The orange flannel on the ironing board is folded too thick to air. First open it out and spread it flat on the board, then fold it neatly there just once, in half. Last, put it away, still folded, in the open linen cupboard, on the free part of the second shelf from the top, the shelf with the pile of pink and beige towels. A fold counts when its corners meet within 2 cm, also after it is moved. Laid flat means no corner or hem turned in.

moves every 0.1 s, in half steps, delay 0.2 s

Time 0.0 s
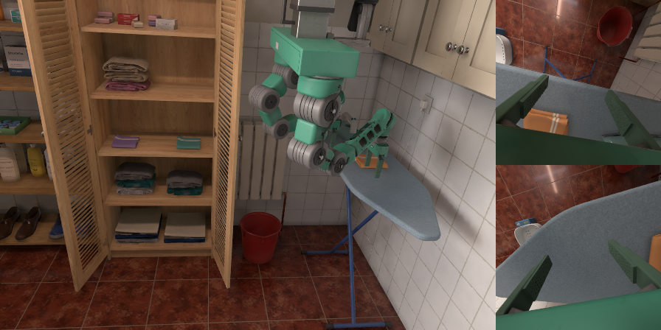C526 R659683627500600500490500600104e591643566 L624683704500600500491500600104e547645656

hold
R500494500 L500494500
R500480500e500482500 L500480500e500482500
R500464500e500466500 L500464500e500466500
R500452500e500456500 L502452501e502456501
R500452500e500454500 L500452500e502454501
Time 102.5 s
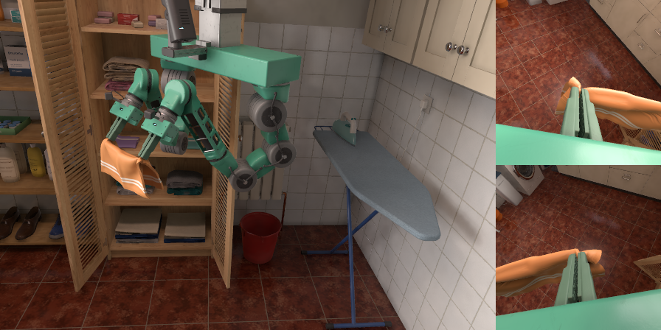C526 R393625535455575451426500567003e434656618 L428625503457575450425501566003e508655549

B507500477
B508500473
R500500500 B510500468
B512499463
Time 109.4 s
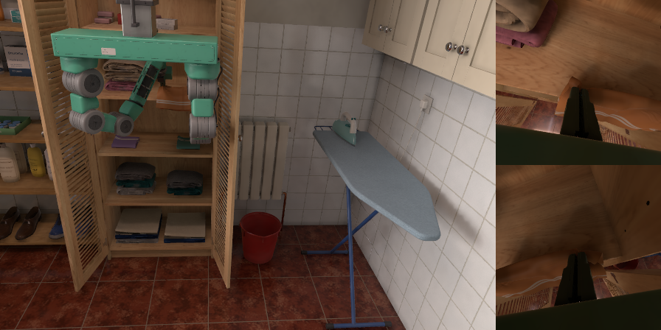C526 R444632755493576564600500510002e458655653 L398632750494576564600500510003e366649651

R489528601492500499500 L489528601492502499500
R488522599489500500500 L489522601488500497500
R488520592486500498500 L489520595486500498500
R489518584484500498500 L489520586484502498500
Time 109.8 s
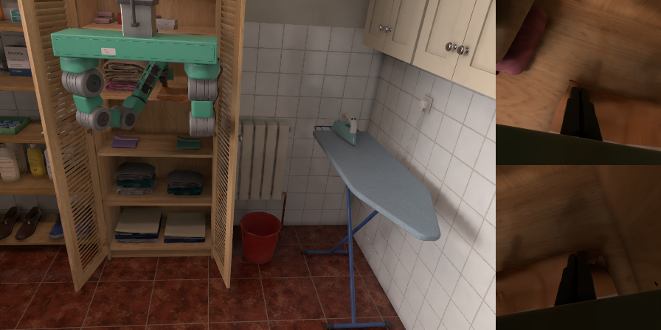C526 R443637773494580560600500510002e457648667 L396637768494579560600500510003e367642664

R491516565486500498500 L491518565486502498500
R492516546487502499500 L494516547487500499500
R494516526492502499500 L496514526492500499500
R495510513496500500515 L497508514494500498515
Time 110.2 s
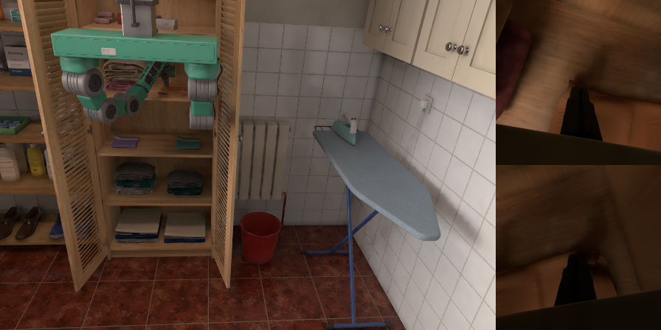C526 R441641789495586551600500510002e455638680 L394641785495586551600500510003e368631676

R501506503 L495508502
R506502500498500499529 L494502500500500500529
R508500501 L492500499
R508498501 L489496500
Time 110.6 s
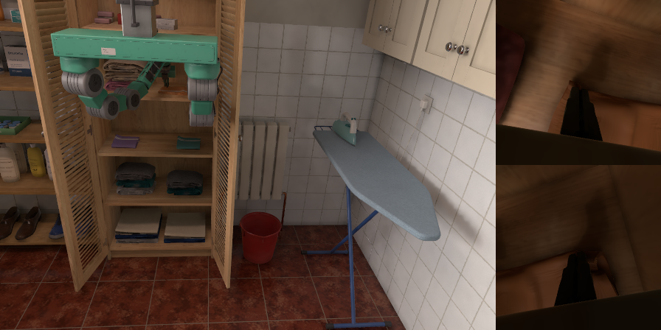C526 R441642792495588548600500510002e455637682 L393643787495588548599500510003e367629678

R510496502 L489494500
R508494501 L492494499
R506490500 L494492498
R503488499 L498490499
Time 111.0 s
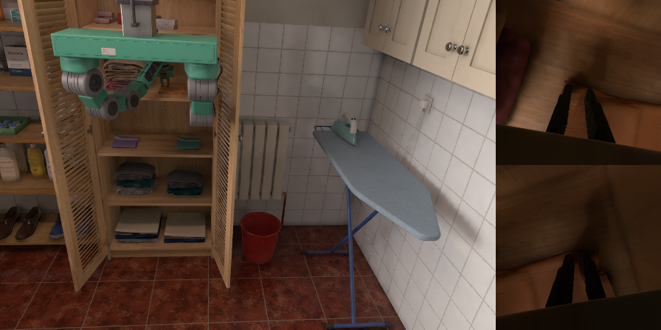C526 R443642792495588547600500510030e456636683 L391642787495588548600500510032e366630678

hold
L500498500
L500500500
hold
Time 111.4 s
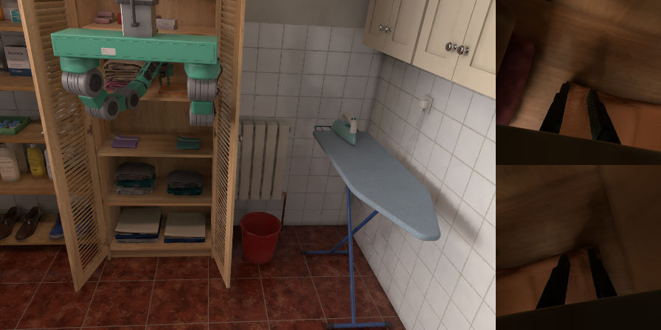C526 R443640792495588547600500510032e456635683 L391640787495588548600500510032e366629678

R500498500502500501500 L500498500
R500490496506500500500 L500490496504500502500
R501480487508500501500 L501480487508500501500
R502470468514500502500 L504470469514502502500
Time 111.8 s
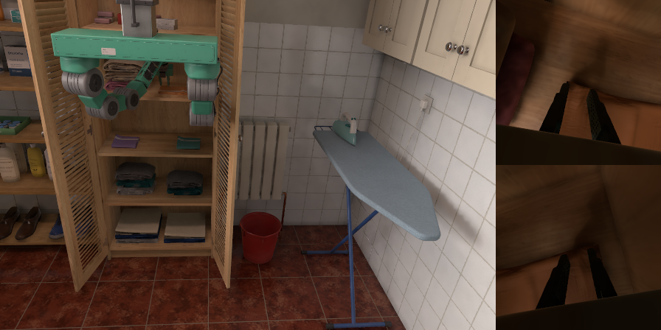C526 R443639792495587549600500510032e456636682 L390639787495587549599500510032e366629677

R505464450521500502500 L505464450521502502500
R507464425523500503500 L507464425523500503500
R509468411521500502500 L509468411521500502500
R507472403521500502500 L510470402521500502500
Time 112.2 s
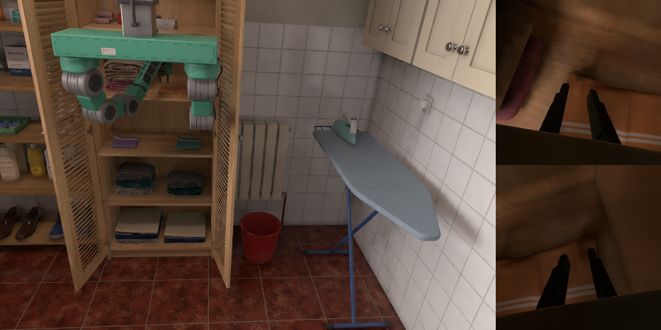C526 R445631779494578562600500510032e457644672 L392631774494578562600500509032e366638668

R509474400521500502500 L509474400521500502500
R510476396521500502500 L508474397521500502500
R509474398519500501500 L509474398519498501500
R508478406517500501500 L508476406518498503500
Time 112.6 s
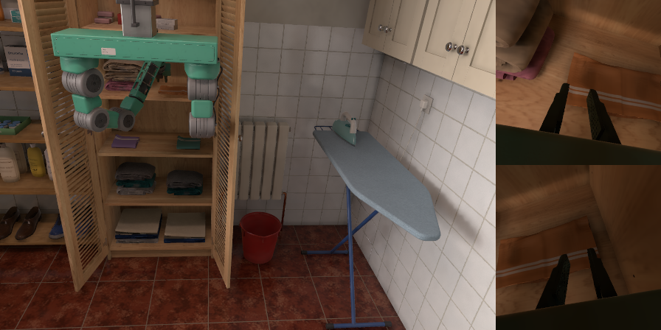C526 R447625757493567574600500510032e459655654 L394625752494567574600500509032e365649651

R508480417516500502500 L508478417516500502500
R505486440512500503500 L506486438512500503500
R503490460508500501500 L505490461506500500500
R502496484e502502484 L504496484e505514498
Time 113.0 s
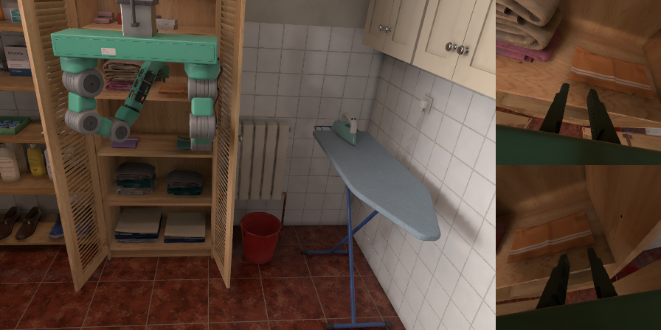C526 R448622742492559580600501510032e461661637 L395621737492559580600500509032e362656638

R500498496
L500500500500500500500
hold
hold
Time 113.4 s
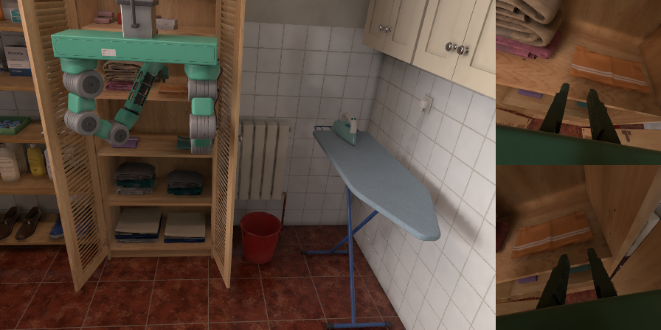C526 R448621740492558581600500510032e462662635 L395620735493558581600500509032e363657638

hold
hold
hold
hold
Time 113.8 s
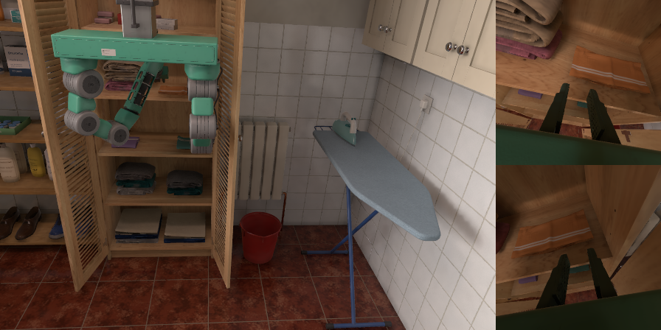C526 R448621740492558581600500510032e462662635 L395621735493559581600500509032e363657638

hold
hold
hold
hold
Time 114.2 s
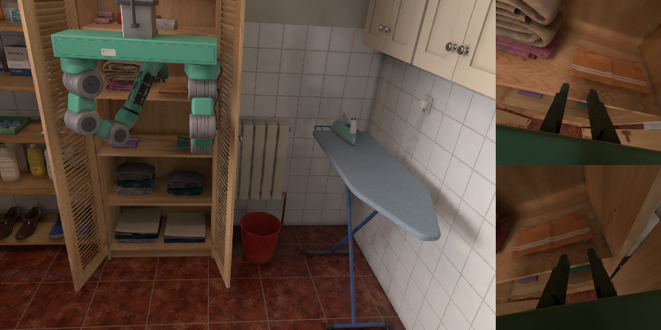C526 R448621740492558581600500510032e462662635 L395621735493559581600500509032e363657638

done
